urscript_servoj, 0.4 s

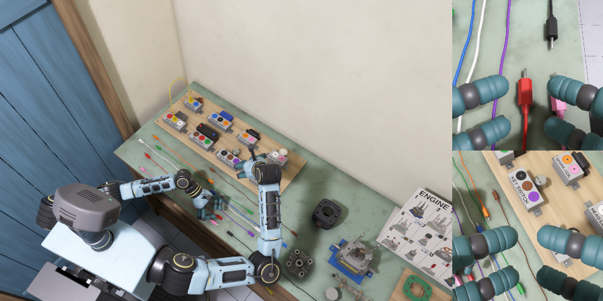R joints 48 55 -18 103 84 -89 74, 542 -262 283, 44 47 -76, 74 -68 0, 12, tips 19 -14 109, 19 14 109, -19 15 109, -19 -15 109. L joints 37 2 -58 79 68 -65 39, 394 -188 29, -16 -73 -67, -98 21 0, 25, tips 19 21 109, 19 -21 109, -19 -21 109, -19 21 109. Torso joints 698. Base. Camera -53 -482 1408, 47 24 -85, 42 -91 -3
servoj([0.8320, 0.9519, -0.3123, 1.8060, 1.4630, -1.5577, 1.2944]) # right
rq_move(227) # right
set_thumb([0.019, -0.014, 0.109]) # right
set_index([0.019, 0.014, 0.109]) # right
set_middle([-0.019, 0.015, 0.109]) # right
set_ring([-0.019, -0.015, 0.109]) # right
servoj([0.6504, 0.0330, -1.0196, 1.3851, 1.1852, -1.1286, 0.6842]) # left
rq_move(198) # left
set_thumb([0.019, 0.021, 0.109]) # left
set_index([0.019, -0.021, 0.109]) # left
set_middle([-0.019, -0.021, 0.109]) # left
set_ring([-0.019, 0.021, 0.109]) # left
set_torso([0.698])
set_base([0.000, 0.000, 0.0000])

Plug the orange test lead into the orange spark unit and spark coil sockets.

rq_move(228) # right
set_thumb([0.019, -0.013, 0.109]) # right
servoj([0.6769, 0.0352, -1.0060, 1.4371, 1.1833, -1.1700, 0.7412]) # left
rq_move(197) # left
set_middle([-0.019, -0.022, 0.109]) # left
set_base([0.000, 0.000, 0.0004])
